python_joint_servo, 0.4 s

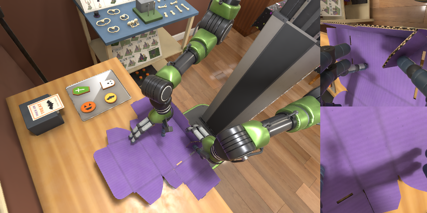R joints -18 5 83 18 -94 24, 518 -48 832, 48 15 -87, 87 -22 44, 126, tips 0 -75 146, 12 74 147, -12 74 147. L joints -11 -9 101 2 -91 -84, 385 61 858, -7 -66 -74, 8 74 -67, 61, tips 0 40 145, 12 -38 146, -12 -38 146. Torso joints 734. Base. Camera 680 145 1486, -36 -37 -86, -82 56 11
right.servo_j([-0.308, 0.086, 1.453, 0.308, -1.645, 0.420])
right.gripper.move(0.126)
right.move_thumb(0.000, -0.075, 0.146)
right.move_index(0.012, 0.074, 0.147)
right.move_middle(-0.012, 0.074, 0.147)
left.servo_j([-0.200, -0.163, 1.762, 0.033, -1.595, -1.474])
left.gripper.move(0.061)
left.move_thumb(0.000, 0.040, 0.145)
left.move_index(0.012, -0.038, 0.146)
left.move_middle(-0.012, -0.038, 0.146)
torso.move(0.734)
base.move(0.000, 0.000, 0.000)

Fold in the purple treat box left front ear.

right.servo_j([-0.322, 0.064, 1.447, 0.292, -1.587, 0.424])
right.move_thumb(0.000, -0.087, 0.139)
left.servo_j([-0.295, -0.166, 1.744, 0.032, -1.572, -1.517])
left.gripper.move(0.060)
left.move_thumb(0.000, 0.039, 0.145)
torso.move(0.733)
